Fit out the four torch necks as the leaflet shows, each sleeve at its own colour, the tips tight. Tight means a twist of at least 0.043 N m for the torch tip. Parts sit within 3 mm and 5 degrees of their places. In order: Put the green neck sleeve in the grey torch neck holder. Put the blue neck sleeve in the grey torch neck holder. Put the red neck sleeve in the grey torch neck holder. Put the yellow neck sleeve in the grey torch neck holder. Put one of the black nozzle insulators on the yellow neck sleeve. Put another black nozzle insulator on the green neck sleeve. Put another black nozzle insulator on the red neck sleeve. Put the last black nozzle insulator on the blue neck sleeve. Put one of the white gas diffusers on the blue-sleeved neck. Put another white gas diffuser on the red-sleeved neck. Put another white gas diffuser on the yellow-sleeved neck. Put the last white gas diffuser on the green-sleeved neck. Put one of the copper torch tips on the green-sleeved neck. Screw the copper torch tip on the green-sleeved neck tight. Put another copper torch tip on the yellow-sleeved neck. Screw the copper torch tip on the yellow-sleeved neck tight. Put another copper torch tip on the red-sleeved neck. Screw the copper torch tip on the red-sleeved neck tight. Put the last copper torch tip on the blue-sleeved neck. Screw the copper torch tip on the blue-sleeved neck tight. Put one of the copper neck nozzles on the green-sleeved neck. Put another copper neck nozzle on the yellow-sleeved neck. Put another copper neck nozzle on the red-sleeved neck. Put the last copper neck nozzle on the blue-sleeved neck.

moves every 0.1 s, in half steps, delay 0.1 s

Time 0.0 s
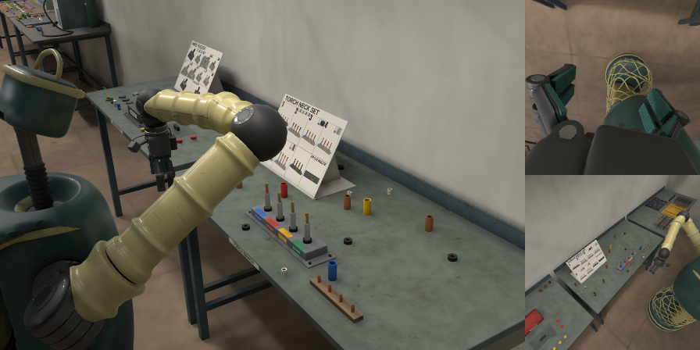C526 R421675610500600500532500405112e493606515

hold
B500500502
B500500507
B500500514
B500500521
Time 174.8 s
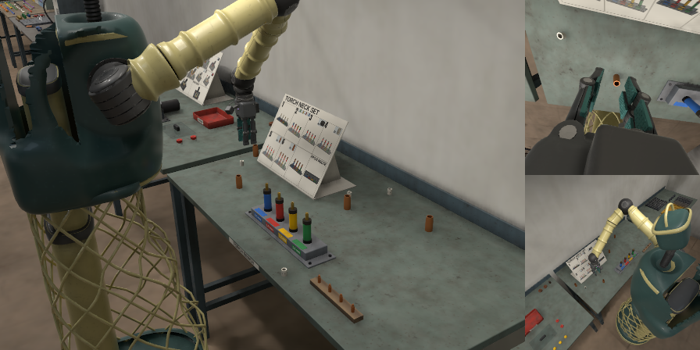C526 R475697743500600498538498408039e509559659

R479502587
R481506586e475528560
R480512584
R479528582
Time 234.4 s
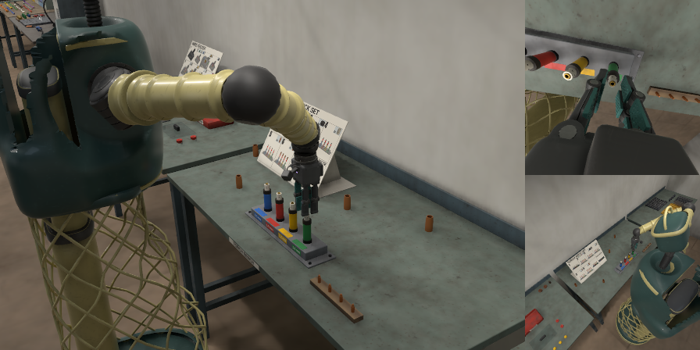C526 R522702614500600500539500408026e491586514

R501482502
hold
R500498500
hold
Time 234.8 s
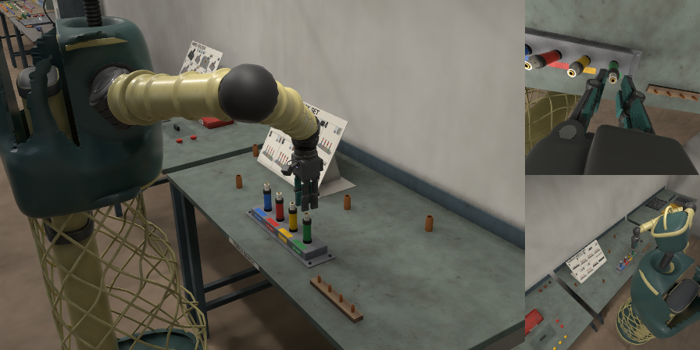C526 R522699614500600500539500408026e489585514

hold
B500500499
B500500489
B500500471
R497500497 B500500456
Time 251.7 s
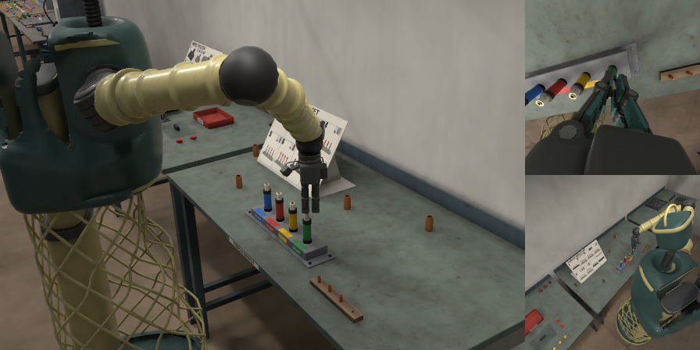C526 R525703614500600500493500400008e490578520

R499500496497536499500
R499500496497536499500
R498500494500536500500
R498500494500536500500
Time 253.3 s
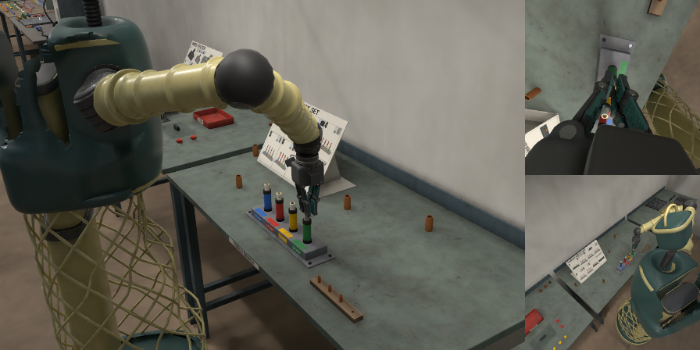C526 R523703611500600501407500463008e488578517

hold
hold
R499500498500514500500
R497502497500530500500
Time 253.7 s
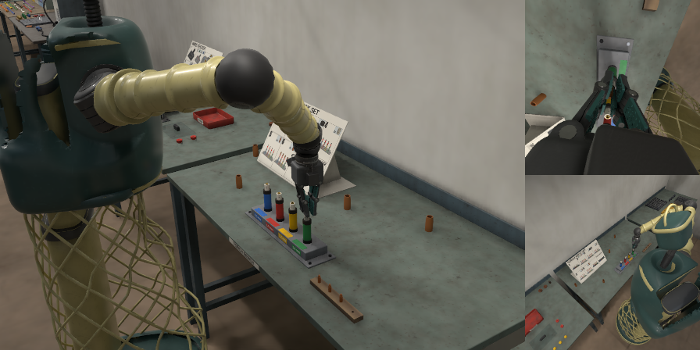C526 R523703611500600500405500470008e488578517

R497502497498536501500
R497502499498536501500e499506498
R497502499500536500500
R496502500500538500500
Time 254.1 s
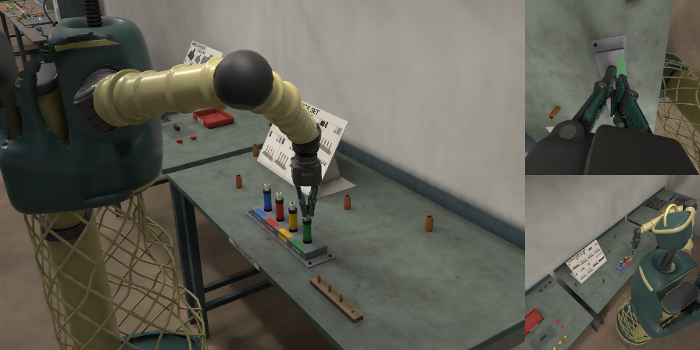C526 R522703611500600500400500497008e488579517

R496502500498538501500
R496502500498536501500
R496502500500536500500
R496502500500536500500
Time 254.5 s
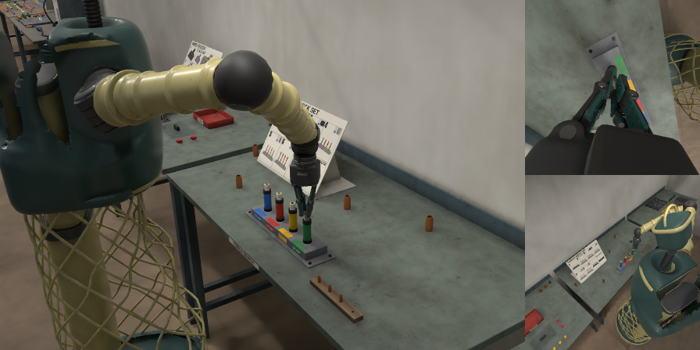C526 R521703611500600500403500526008e487579517

R496502500498536501500
R496502501498536501500
R496502501500538500500
R496502501500538500500
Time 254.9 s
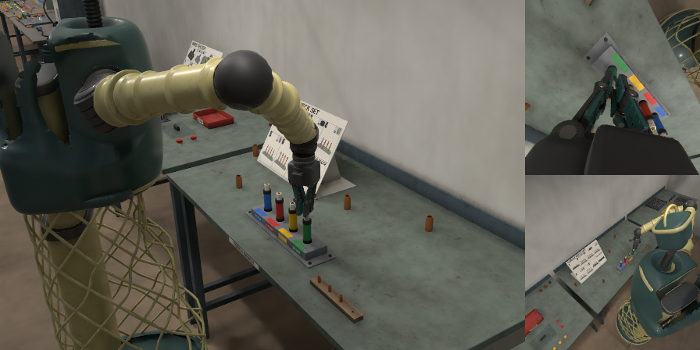C526 R521703612500600500414500552008e487579517

R496502501498536501500e502506499
R496502501498536501500
R496502501500536500500
R496502501500536500500
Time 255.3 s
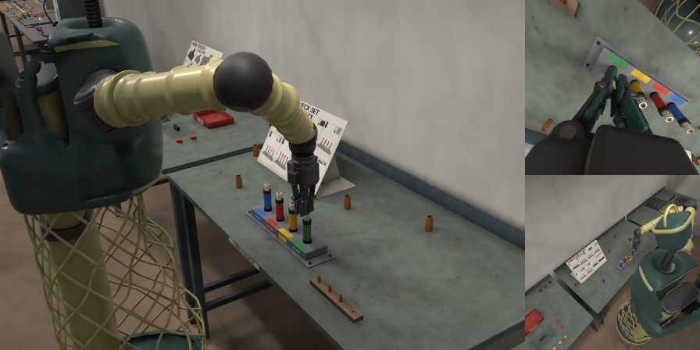C526 R520703612500600500432500574008e487580517

R496502501500538500500
R496502501500538500500
R497502503500536500500
R497502503499536503500
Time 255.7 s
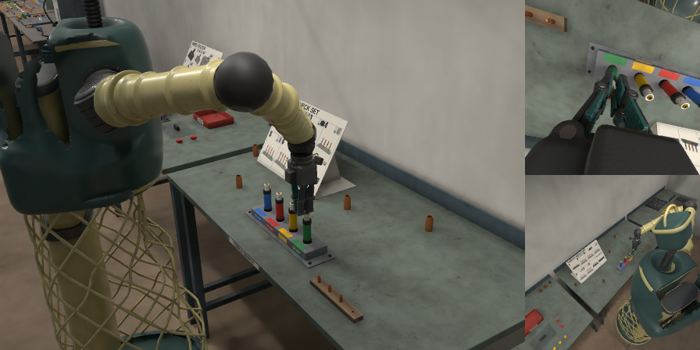C526 R520703613501600500456500590008e487580517

R499502503499536503500
R499502503500536500500
R499502503500538500500
R499502503500538500500
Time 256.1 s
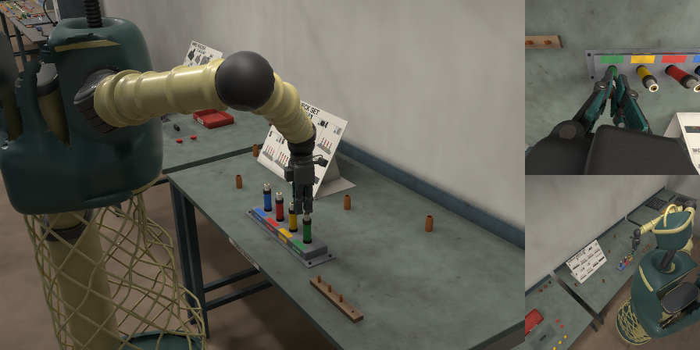C526 R519703614500600500483500599008e488579518

R499502503500536500500e502508499
R499502503500536500500
R499502503500536500500
R499502503500538500500
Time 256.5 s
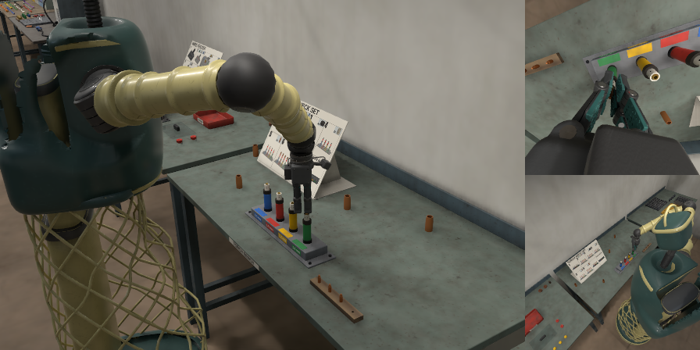C526 R519703614501600500511500599008e488580518

R499502503500538500500
R501502504500536500500
R501502504501536502500
R501502504501536502500
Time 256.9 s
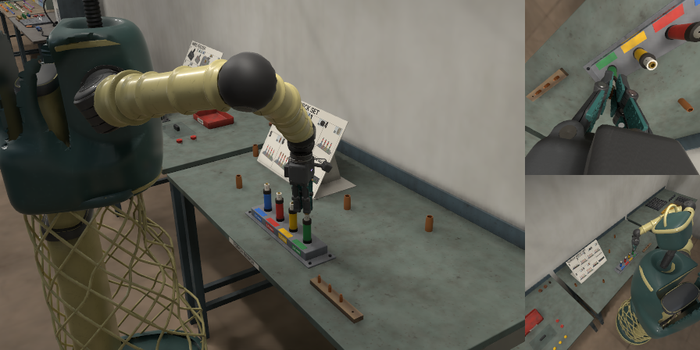C526 R520703615501600500539500592008e489580518

R501502502500536500500
R501502502500538500500
R501502504498538501500e504506500
R501502504498536501500
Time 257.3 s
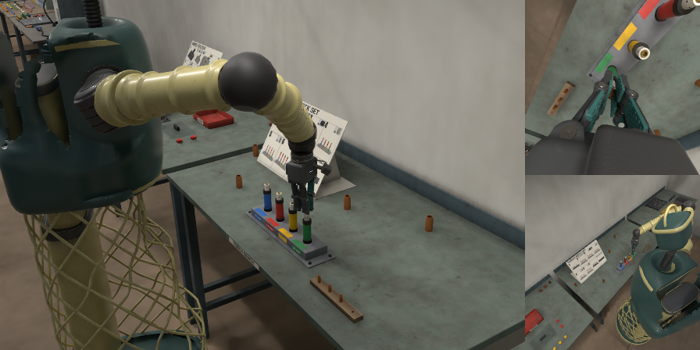C526 R520703616500600500564500577008e489580519

R501502504500536500500
R503502501500536500500
R503502501500536500500
R503502501500538500500
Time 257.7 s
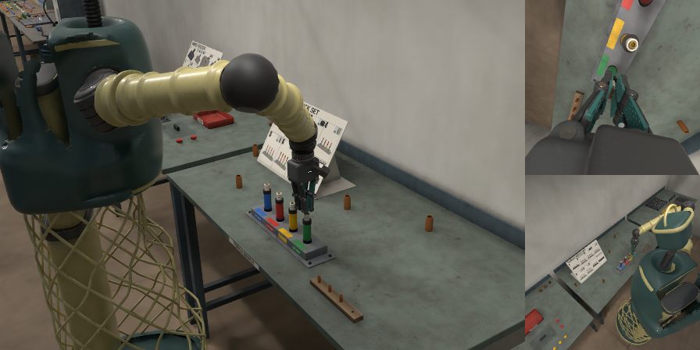C526 R521703616500600500582500557008e490581519

R503502501500538500500
R503502501500534500500
R503502501500520500500
R500502500
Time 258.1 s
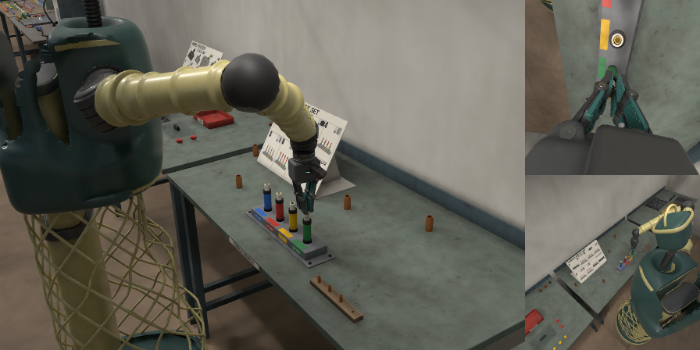C526 R521703617500600500594500533008e491581520

hold
R500502500500500500500
R500500500
hold
hold
hold
R500500500500500500500
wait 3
R500500500500500500514
hold
hold
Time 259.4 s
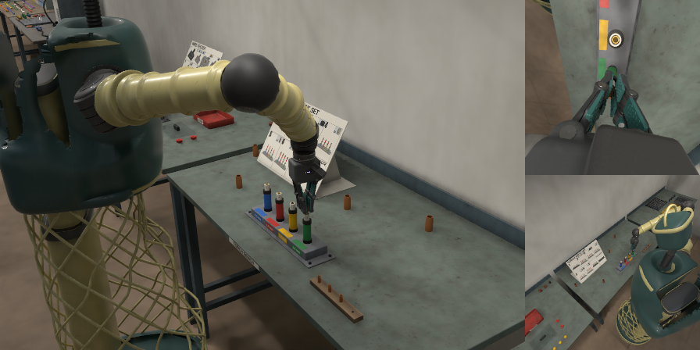C526 R522703617500600500595500531008e490581520

hold
hold
hold
hold
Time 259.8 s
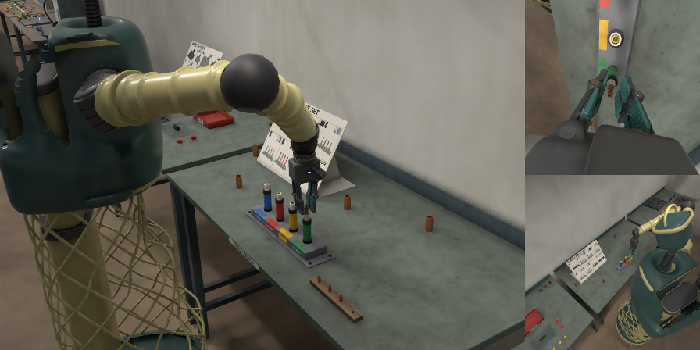C526 R522703616500600500595500531022e490581520

R499498503500488500500
R496500501500470500500
R495502498500452500500
R494500496500434500500
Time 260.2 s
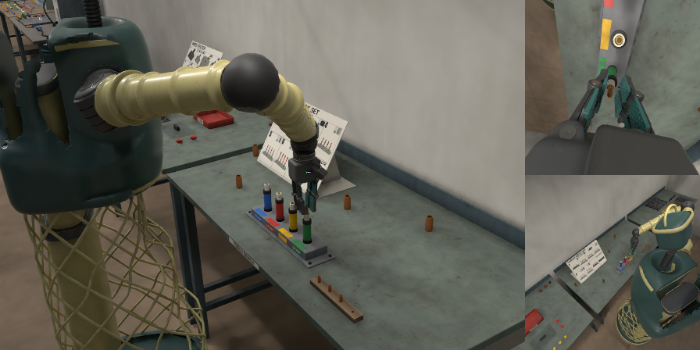C526 R521703617500600500591500541023e490581520

R492498496500418500500
R493498494500408500500
R495500493500404500500e493500492
R497500492500404500500
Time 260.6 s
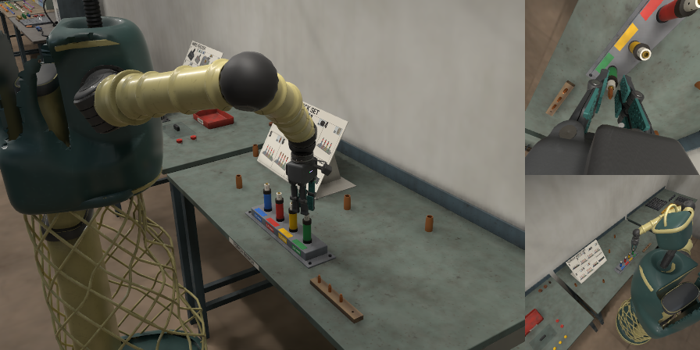C526 R520703615500600500551500586023e490580519

R499498492500404500500
R501498491500402500500
R501500491500402500500
R502500493500404500500e495502493
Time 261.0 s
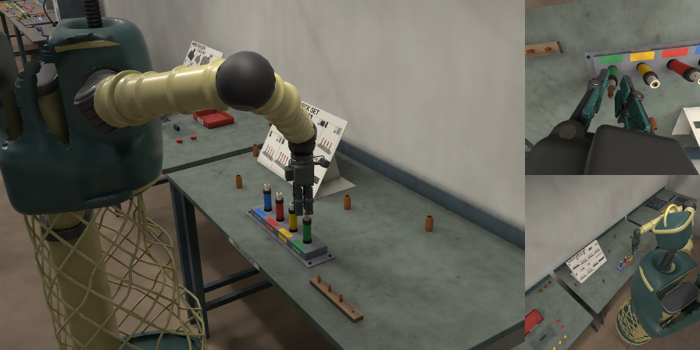C526 R520703613500600500479500598023e488579518

R504498494500404500500
R506500493500402500500
R509500495500402500500
R510498498500404500500
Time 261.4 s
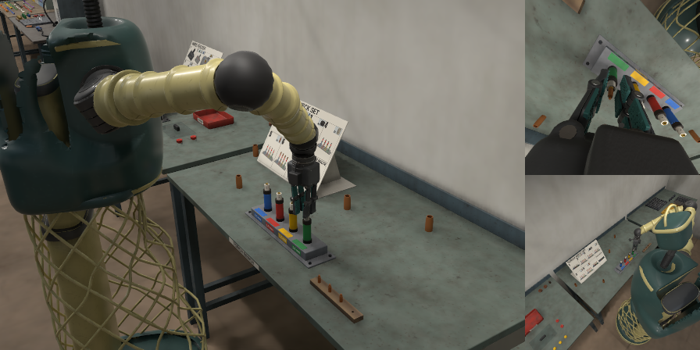C526 R520703611500600500418500557023e487579517

R509498501500404500500e503500501
R509500501500402500500
R509500501500404500500
R508500504500404500500
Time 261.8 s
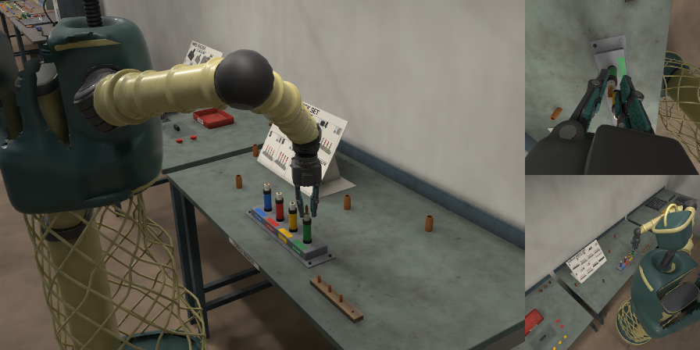C526 R523703611500600500401500486023e488578517

R507498506500402500500
R507498508500402500500e504502505
R505498509500402500500
R503500509500402500500
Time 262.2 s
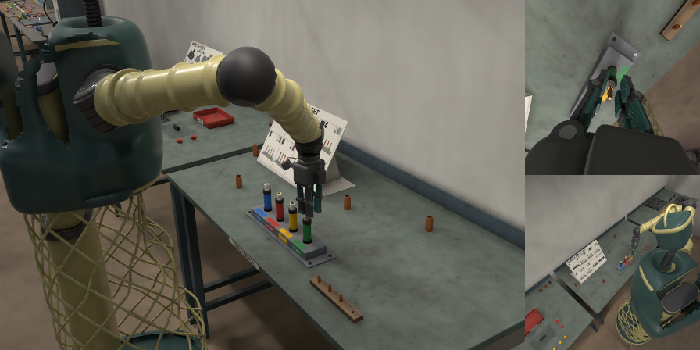C526 R525703612500600500437500423023e489578519

R502500512500400500503
R500500513500398500500
R498498511500400500493
R496498508500406500500
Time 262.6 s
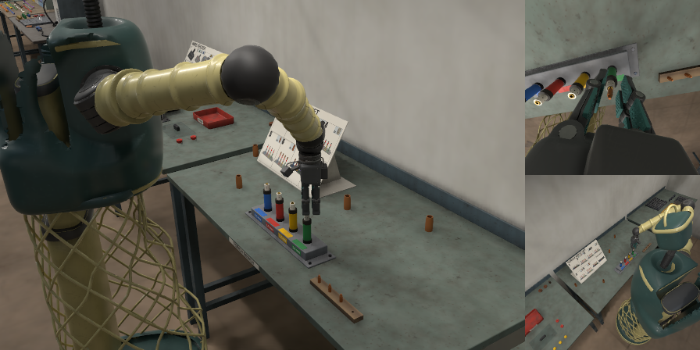C526 R525703614500600500509500400026e491577521

R496500508500416500490e503504501
R496500506500432500500
R495500504500450500486
R497500503500472500500
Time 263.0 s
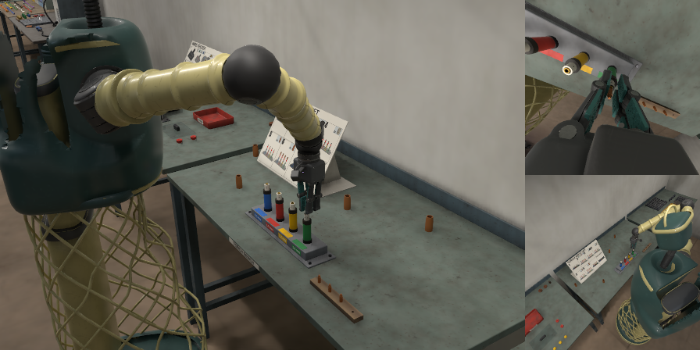C526 R525703616500600500566500425014e491578522

hold
hold
hold
hold
R502500499500510500500
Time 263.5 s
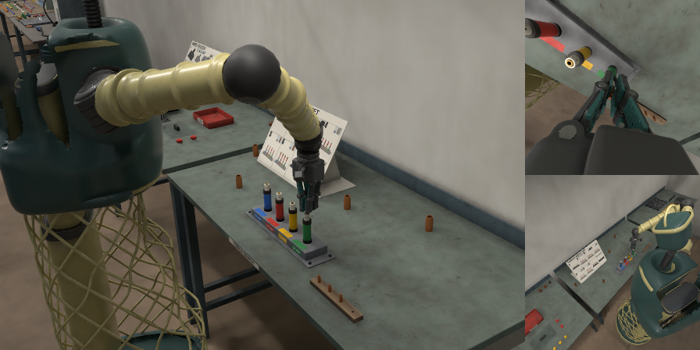C526 R524703616500600500575500434008e491577523

R502500499500520500500
R504500499499532498500
R503500497499542498500
R503500497500552500500
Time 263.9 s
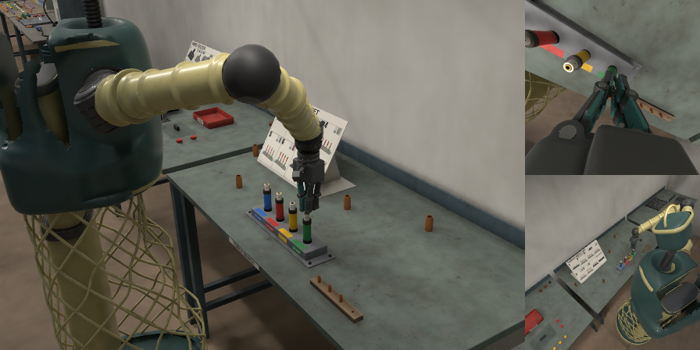C526 R524703616500600500565500424008e491577522

R504500494500560500500
R502500495500564500500
R502500495499564498500e497506492
R502500495499564498500
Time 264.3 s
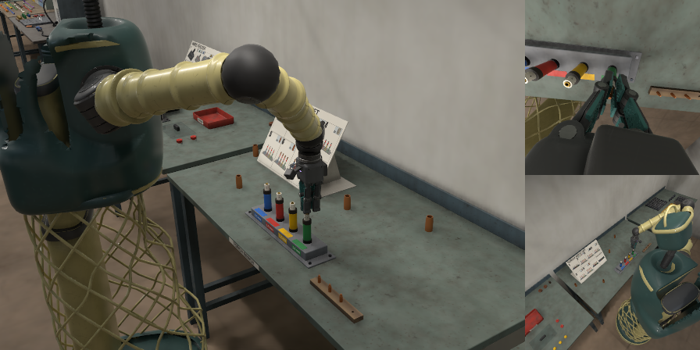C526 R525703615499600500526500403008e491577522

R500500494500564500500
R500500494500564500500
R498500494500564500500
R498500494500564500500
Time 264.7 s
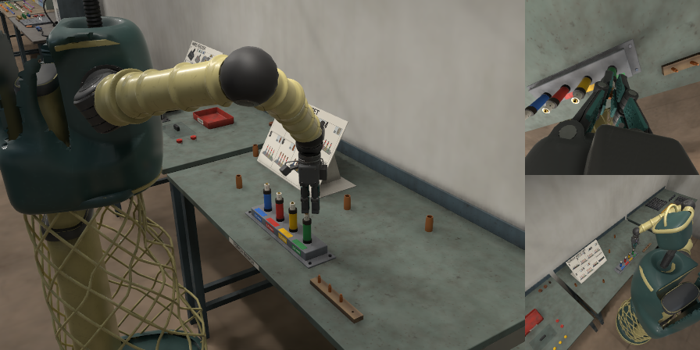C526 R525703613500600500477500403008e490578520

R498500494500564500500
R496500495500564500500
R497500497500564500500e495504493
R495500498500564500500
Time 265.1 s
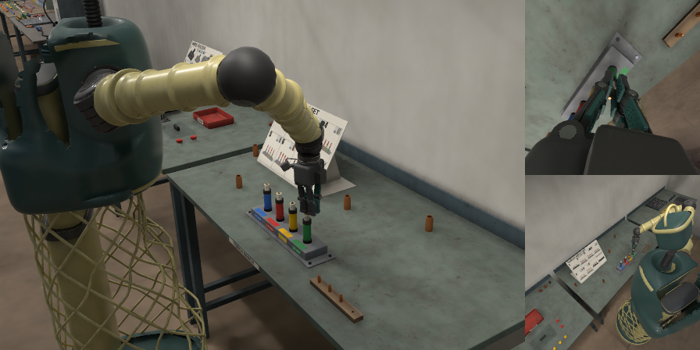C526 R524703612500600500433500426008e489578519

R495500498500564500500
R495500498500564500500
R495500498500564500500
R494500500500564500500e498506494
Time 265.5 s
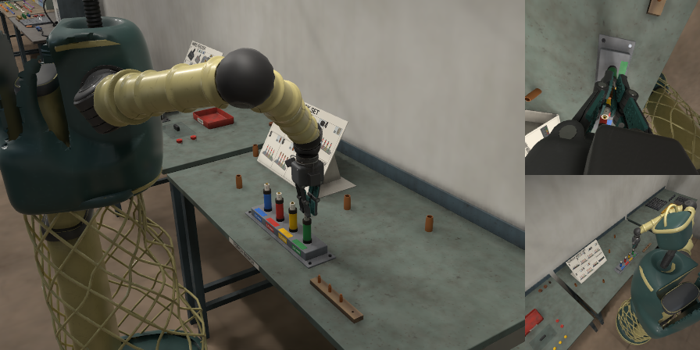C526 R523703611500600500406500467008e488578518

R494500500500564500500
R494500500500564500500
R494500502500564500500
R494500502500564500500
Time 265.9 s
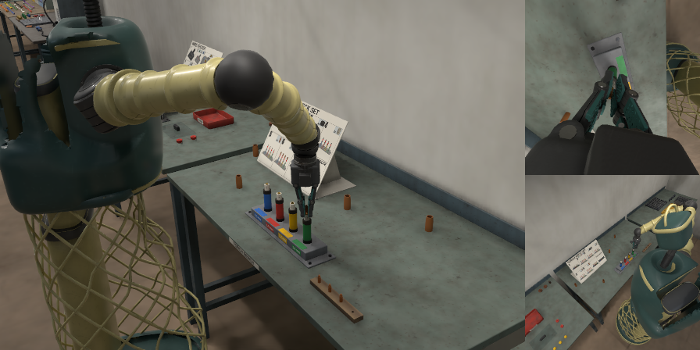C526 R522703611500600500401500515008e488579517

R494500502500564500500
R495500504500564500500e499506498
R495500504500564500500
R496500506500566500500
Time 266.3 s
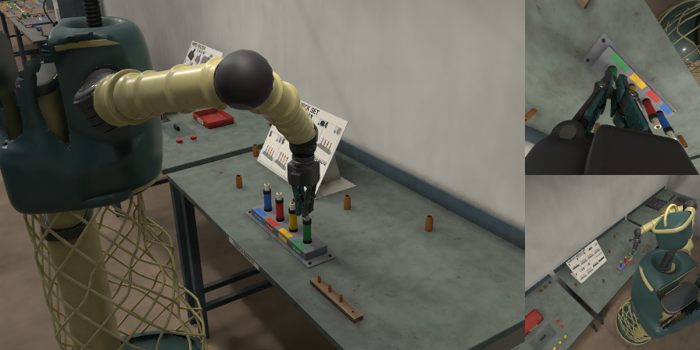C526 R520703612500600500420500561008e488579517

R496500506500566500500
R498500505500564500500
R498500507500564500500
R498500507500564500500
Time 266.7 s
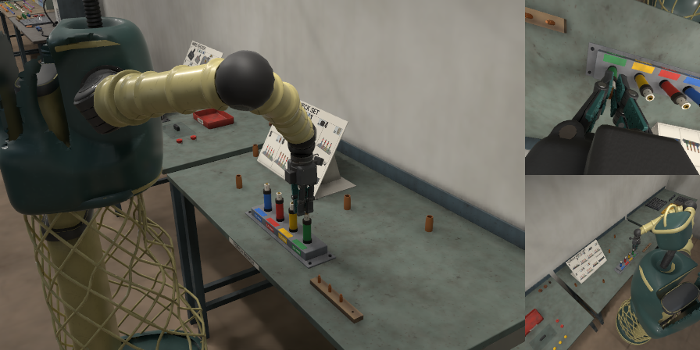C526 R520703613500600500460500591008e488579518

R498500507500564500500e502508499
R500500506500564500500
R500500506500564500500
R502500506500564500500
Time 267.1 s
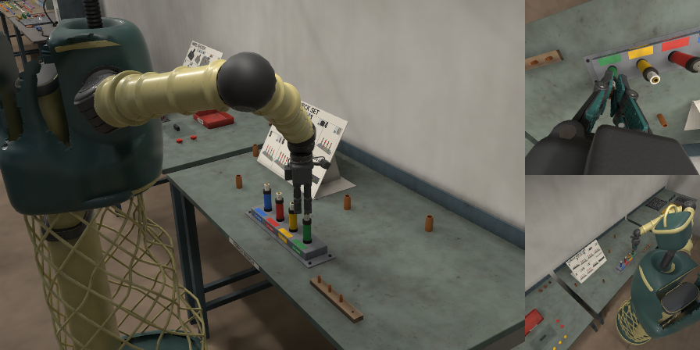C526 R519703614500600500508500600008e489580518

R502500506500564500500
R502500506500564500500
R504500505500564500500
R504500505500564500500e504506499
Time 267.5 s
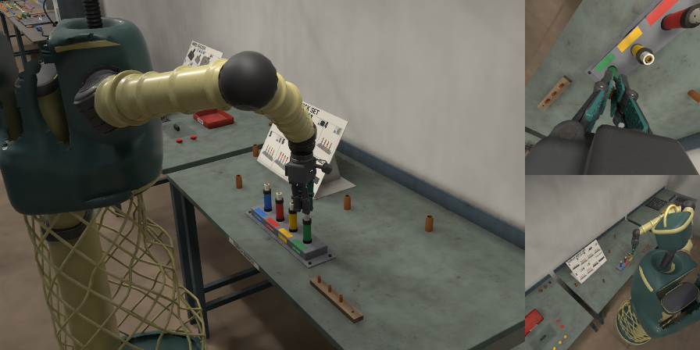C526 R520703616500600500555500584008e490580519

R504500505499562498500
R503500503499554498500
R505500502500546500500
R503500501500536500500
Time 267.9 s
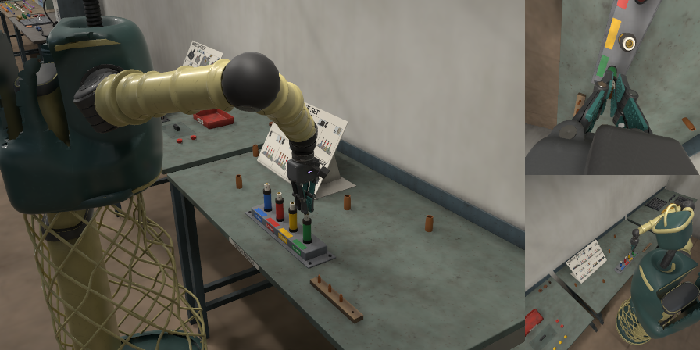C526 R521703617500600500586500550008e491581520

R503500501500524500500
R502500499500512500500
hold
hold
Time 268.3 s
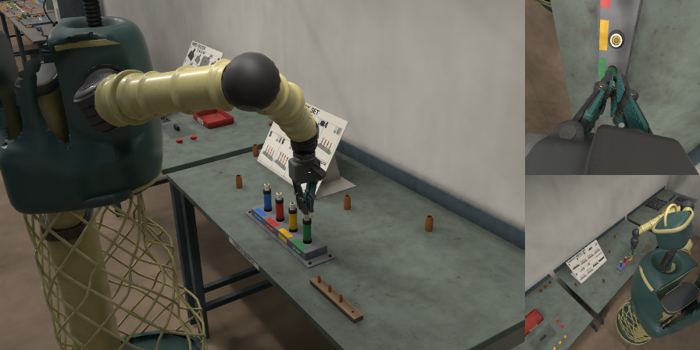C526 R521703617500600500595500532008e491581520

R500500500500500500515
R500500500500500500513
hold
hold
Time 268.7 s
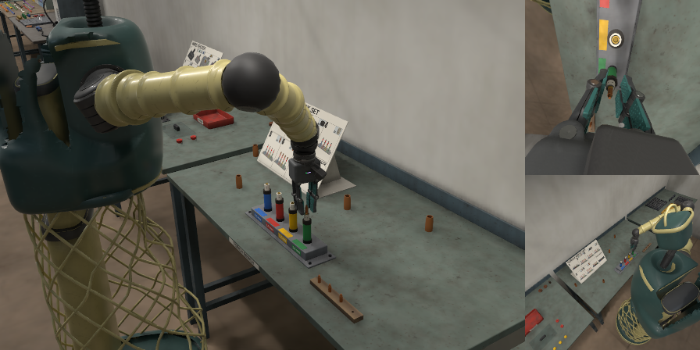C526 R522703617500600500595500532022e491581520

R498498501499496498500
R498498501499482498500
R496500500500464500500
R495500498500444500500e496504495
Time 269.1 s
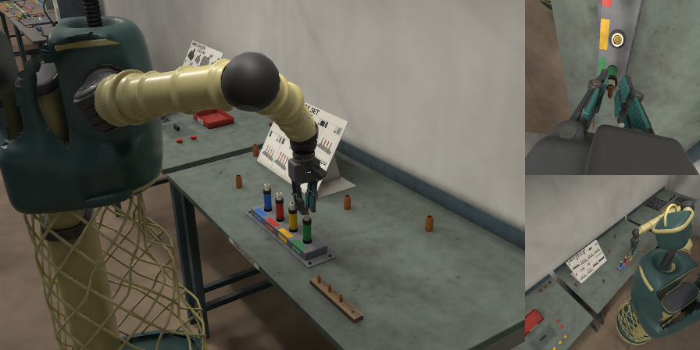C526 R521703617501600500593500537022e491580520

R494500496500428500500
R493500494500414500500
R493498494500406500500
R496498495500404500500e496498495
